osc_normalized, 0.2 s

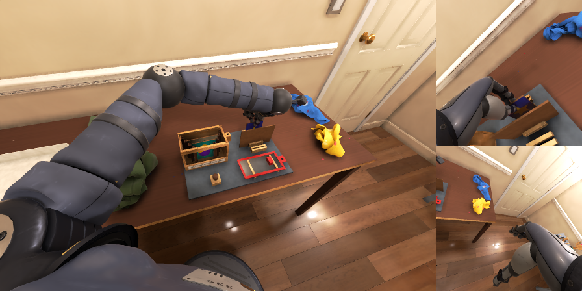R 385 -487 381, 0 0 -100, 100 0 0, 96, tips 15 -12 123, 21 106 124, 4 106 125, -13 107 122, -28 104 102. L 659 65 110, 8 6 -99, -81 -57 -10, 1, tips 15 -39 125, 24 -55 126, 6 -55 126, -10 -40 66, -22 -39 59. Base. Head 21 49. Camera 123 27 558, 61 23 -76, 35 -93 0

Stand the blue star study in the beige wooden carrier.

[0.000, 0.000, 0.000, 0.000, 0.000, 0.000, -1.00, 0.000, 0.000, 0.000, 0.000, 0.000, 0.000, 0.000, 0.000, 0.000, 0.000, 0.000, 0.000, 0.000, 0.000, 0.000, 0.000, -0.003, 0.002, 0.000, 0.000, 0.000, 1.00, 0.002, -0.036, -0.010, -0.008, 0.014, -0.008, -0.006, 0.016, -0.008, 0.000, 0.004, -0.013, 0.007, 0.000, -0.017, 0.000, 0.000, 0.000, 0.000, 0.000]
